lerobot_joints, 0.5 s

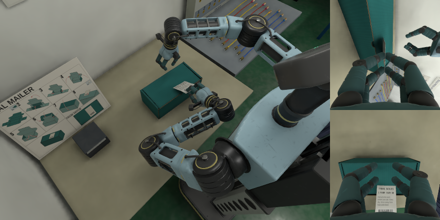R joints 95 10 -92 66 -92 86 -34, 576 -22 993, 16 0 -99, 0 -100 0, 30, tips 19 -23 131, 19 23 131, -19 23 131, -19 -23 131. L joints 47 18 -87 134 -12 -106 -102, 394 -21 971, 86 -14 -49, 49 -7 87, 0, tips 19 6 130, 19 -6 130, -19 -6 130, -19 6 130. Torso joints 691. Base. Camera 74 395 1722, 37 -30 -88, -64 -77 -1
{"right_j1.pos": 95.3, "right_j2.pos": 10.4, "right_j3.pos": -91.9, "right_j4.pos": 66.0, "right_j5.pos": -92.4, "right_j6.pos": 85.9, "right_j7.pos": -34.1, "right_grip.pos": 27, "right_thumb_x.pos": 18.8, "right_thumb_y.pos": -23.2, "right_thumb_z.pos": 131.0, "right_index_x.pos": 18.6, "right_index_y.pos": 23.1, "right_index_z.pos": 131.0, "right_middle_x.pos": -18.6, "right_middle_y.pos": 23.0, "right_middle_z.pos": 131.0, "right_ring_x.pos": -18.6, "right_ring_y.pos": -22.7, "right_ring_z.pos": 131.1, "left_j1.pos": 47.5, "left_j2.pos": 18.3, "left_j3.pos": -86.6, "left_j4.pos": 133.8, "left_j5.pos": -11.7, "left_j6.pos": -106.5, "left_j7.pos": -102.3, "left_grip.pos": 0, "left_thumb_x.pos": 18.6, "left_thumb_y.pos": 6.1, "left_thumb_z.pos": 130.3, "left_index_x.pos": 18.6, "left_index_y.pos": -5.8, "left_index_z.pos": 130.5, "left_middle_x.pos": -18.6, "left_middle_y.pos": -6.5, "left_middle_z.pos": 130.2, "left_ring_x.pos": -18.6, "left_ring_y.pos": 5.5, "left_ring_z.pos": 130.3, "t1.pos": 690.6, "forward.pos": 0.0, "left.pos": 0.0, "turn_left.pos": 0.0}

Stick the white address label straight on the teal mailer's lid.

{"right_j1.pos": 95.2, "right_j2.pos": 10.4, "right_j3.pos": -91.9, "right_j4.pos": 66.0, "right_j5.pos": -92.4, "right_j6.pos": 85.9, "right_j7.pos": -34.0, "right_grip.pos": 27, "right_thumb_x.pos": 18.8, "right_thumb_y.pos": -23.7, "right_thumb_z.pos": 130.5, "right_index_x.pos": 18.6, "right_index_y.pos": 23.1, "right_index_z.pos": 130.4, "right_middle_x.pos": -18.6, "right_middle_y.pos": 23.2, "right_middle_z.pos": 131.6, "right_ring_x.pos": -18.6, "right_ring_y.pos": -22.8, "right_ring_z.pos": 131.1, "left_j1.pos": 50.1, "left_j2.pos": 19.1, "left_j3.pos": -86.6, "left_j4.pos": 126.8, "left_j5.pos": -17.8, "left_j6.pos": -100.3, "left_j7.pos": -98.7, "left_grip.pos": 0, "left_thumb_x.pos": 18.6, "left_thumb_y.pos": -1.1, "left_thumb_z.pos": 127.1, "left_index_x.pos": 18.6, "left_index_y.pos": 5.5, "left_index_z.pos": 125.4, "left_middle_x.pos": -18.6, "left_middle_y.pos": 3.8, "left_middle_z.pos": 125.5, "left_ring_x.pos": -18.6, "left_ring_y.pos": -4.7, "left_ring_z.pos": 125.1, "t1.pos": 690.6, "forward.pos": 0.1, "left.pos": 0.1, "turn_left.pos": 0.0}
